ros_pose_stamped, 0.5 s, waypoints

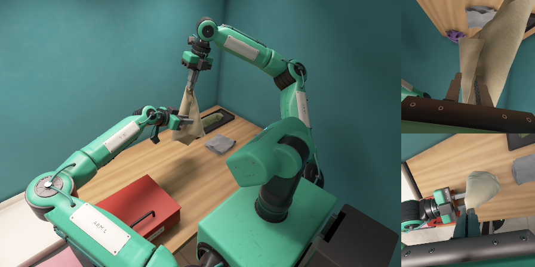R 560 -189 437, 11 24 -96, -12 -96 -25, 2. L 550 -166 288, -8 -90 -42, 100 -9 1, 25. Base. Camera -63 374 841, 56 -56 -61, -69 -72 3
right_pose: {position: {x: 0.5603, y: -0.1890, z: 0.4367}, orientation: {x: -0.989, y: 0.068, z: -0.046, w: 0.124}}
right_gripper: {position: 0.0019}
left_pose: {position: {x: 0.5499, y: -0.1657, z: 0.2883}, orientation: {x: 0.625, y: 0.565, z: -0.395, w: 0.367}}
left_gripper: {position: 0.0250}
base: {forward: 0.0000, left: 0.0000, turn_left: 0.000}

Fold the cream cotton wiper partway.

right_pose: {position: {x: 0.5601, y: -0.1891, z: 0.4369}, orientation: {x: -0.989, y: 0.067, z: -0.046, w: 0.124}}
right_gripper: {position: 0.0029}
left_pose: {position: {x: 0.5487, y: -0.1784, z: 0.2603}, orientation: {x: 0.624, y: 0.565, z: -0.394, w: 0.368}}
